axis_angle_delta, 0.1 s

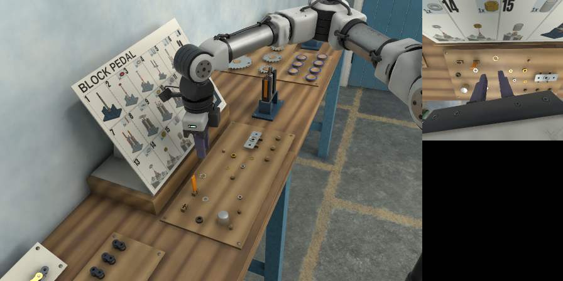R 700 56 108, 1 -1 -100, 23 -97 1, 25. Camera 354 624 643, 39 -69 -61, -89 -45 -7

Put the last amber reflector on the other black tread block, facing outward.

position: 0.5 3.9 -1.1; rotation: 0.03 0.00 -1.00 8.9
